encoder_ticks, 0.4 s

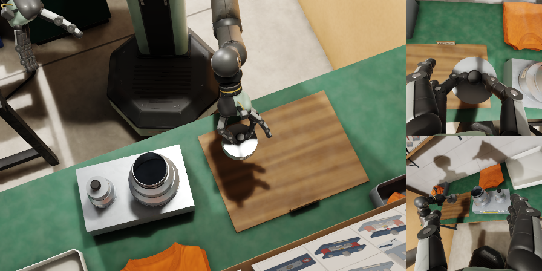R joints 88 72 -42 140 -68 4 -118, 482 -159 498, 66 57 -50, 44 -82 -36, 126, tips 0 -75 145, 23 74 147, 0 74 147, -23 74 147. L joints 19 7 6 121 -17 -102 118, 611 317 239, 61 20 -77, 31 -95 0, 20, tips 0 20 144, 23 -77 145, 0 -18 145, -23 -80 145. Torso joints 787. Base. Camera 1100 238 1642, -33 -2 -94, -3 100 -1
3051,2870,1574,3646,1276,2094,700,126,0,-75,145,23,74,147,0,74,147,-23,74,147,2265,2124,2114,3423,1849,890,3392,20,0,20,144,23,-77,145,0,-18,145,-23,-80,145,787,0,0,2048

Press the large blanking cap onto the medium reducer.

3051,2871,1575,3646,1277,2095,700,126,0,-75,145,23,74,147,0,74,147,-23,74,147,2361,2067,2029,3392,1832,829,3398,5,0,-10,128,23,-78,145,0,26,117,-23,-79,145,787,0,0,2048
